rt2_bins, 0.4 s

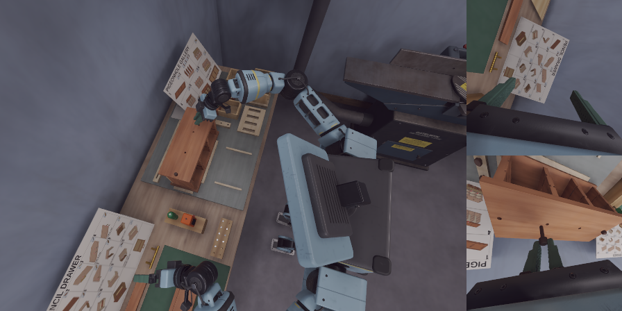R 676 -249 299, 53 31 -79, -51 86 0, 14. L 598 382 341, 84 28 -46, 44 15 89, 110. Base. Camera 338 213 1182, 13 -36 -92, -96 -28 -3

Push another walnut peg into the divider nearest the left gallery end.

0 140 200 126 128 128 128 254 128 128 128 128 128 128 0 128 128 128
